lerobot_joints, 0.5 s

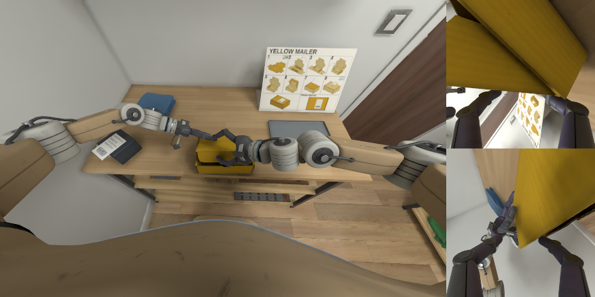R joints 59 28 -88 114 -21 -32 -78, 372 51 154, 36 76 -54, -65 -21 -73, 62, tips 0 -40 146, 0 39 147. L joints 57 35 -76 69 -38 29 -8, 462 92 94, 11 -88 -47, 66 41 -62, 66, tips 0 41 146, 0 -41 146. Torso joints 546. Base. Head 5 57. Camera 88 7 601, 53 5 -84, 8 -100 0
{"right_j1.pos": 59.0, "right_j2.pos": 28.0, "right_j3.pos": -87.5, "right_j4.pos": 114.4, "right_j5.pos": -21.2, "right_j6.pos": -32.4, "right_j7.pos": -78.5, "right_grip.pos": 49, "right_thumb_x.pos": 0.0, "right_thumb_y.pos": -39.7, "right_thumb_z.pos": 145.8, "right_index_x.pos": 0.0, "right_index_y.pos": 39.0, "right_index_z.pos": 146.6, "left_j1.pos": 57.0, "left_j2.pos": 34.5, "left_j3.pos": -76.4, "left_j4.pos": 69.4, "left_j5.pos": -37.8, "left_j6.pos": 28.8, "left_j7.pos": -8.0, "left_grip.pos": 52, "left_thumb_x.pos": 0.0, "left_thumb_y.pos": 40.8, "left_thumb_z.pos": 146.0, "left_index_x.pos": 0.0, "left_index_y.pos": -41.3, "left_index_z.pos": 146.3, "t1.pos": 545.6, "forward.pos": 0.0, "left.pos": 0.0, "turn_left.pos": 0.0, "pan.pos": 4.9, "tilt.pos": 57.4}

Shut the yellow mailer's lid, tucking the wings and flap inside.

{"right_j1.pos": 56.3, "right_j2.pos": 28.1, "right_j3.pos": -88.7, "right_j4.pos": 113.2, "right_j5.pos": -17.5, "right_j6.pos": -32.3, "right_j7.pos": -82.9, "right_grip.pos": 49, "right_thumb_x.pos": 0.0, "right_thumb_y.pos": -39.8, "right_thumb_z.pos": 145.8, "right_index_x.pos": 0.0, "right_index_y.pos": 38.0, "right_index_z.pos": 146.6, "left_j1.pos": 56.4, "left_j2.pos": 36.0, "left_j3.pos": -77.6, "left_j4.pos": 72.8, "left_j5.pos": -35.1, "left_j6.pos": 26.5, "left_j7.pos": -14.1, "left_grip.pos": 50, "left_thumb_x.pos": 0.0, "left_thumb_y.pos": 38.3, "left_thumb_z.pos": 145.8, "left_index_x.pos": 0.0, "left_index_y.pos": -41.7, "left_index_z.pos": 146.9, "t1.pos": 545.6, "forward.pos": 0.0, "left.pos": 0.0, "turn_left.pos": 0.0, "pan.pos": 4.8, "tilt.pos": 57.3}
